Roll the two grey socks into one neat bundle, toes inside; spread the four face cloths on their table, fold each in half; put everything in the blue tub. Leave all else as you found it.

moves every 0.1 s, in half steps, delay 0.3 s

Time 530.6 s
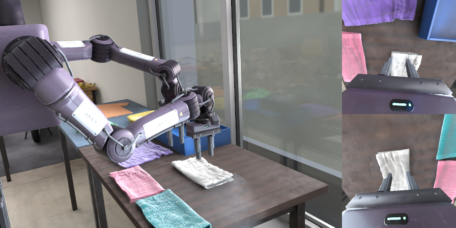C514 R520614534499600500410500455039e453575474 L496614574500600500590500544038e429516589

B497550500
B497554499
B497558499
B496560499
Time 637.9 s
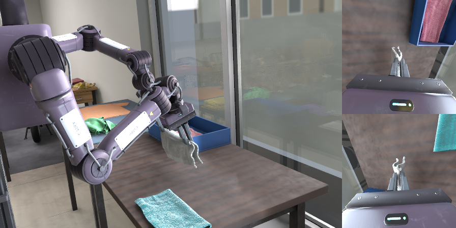C514 R508600535528595514415531457008e438586466 L486600578528595514585469543005e414506611

hold
hold
hold
hold
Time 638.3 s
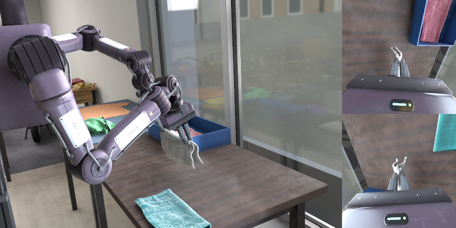C514 R507600535528595514415531457008e438586466 L486600578528595514585469543005e414506611

hold
hold
hold
hold
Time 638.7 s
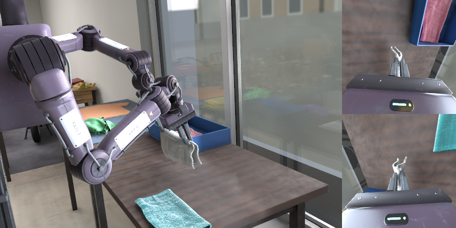C514 R507600535528595514415531457008e438586466 L486600578528595514585469543005e414506611

hold
hold
hold
hold
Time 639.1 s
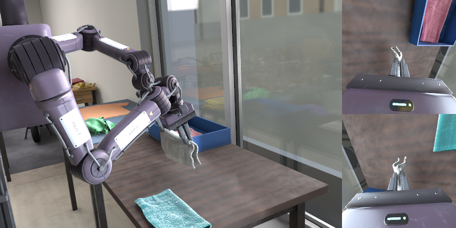C514 R507600535528595514415531457008e438586466 L486600578528595514585469543005e414506611

hold
hold
hold
B500502500
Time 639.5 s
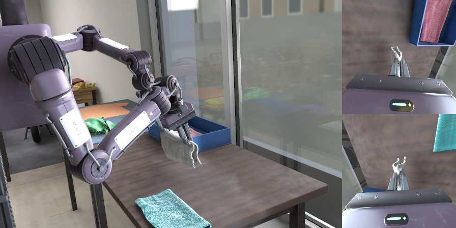C514 R507600535528595514415531457008e438586466 L486600578528595514585469543005e414506611

B500509500
B500520500
R495498504498500499500 B500531500
B500540500
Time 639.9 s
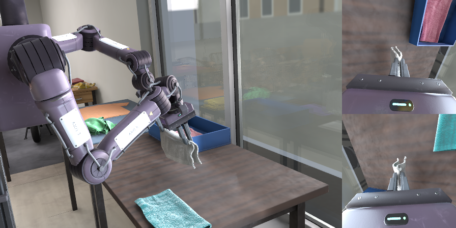C514 R507600535528595514415531457008e437586466 L485600578528595514585469543005e414506612

B500548500
B501553500
B501557500
B500558499
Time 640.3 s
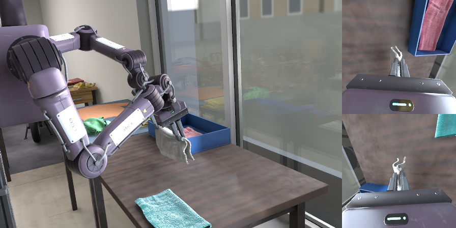C514 R500600548528595514415531457008e432586477 L479600591528595514585469543005e408506623

B500558499
B500555500
B500550500
B500543500
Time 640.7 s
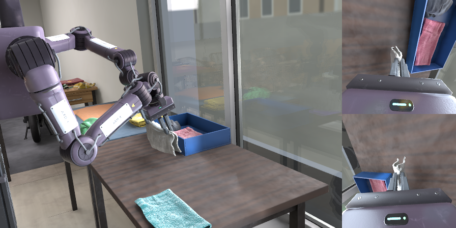C514 R490600568528595514415531457008e421586499 L469600611528595514585469543005e397506645

B501535500
B501525500
B500514500
hold
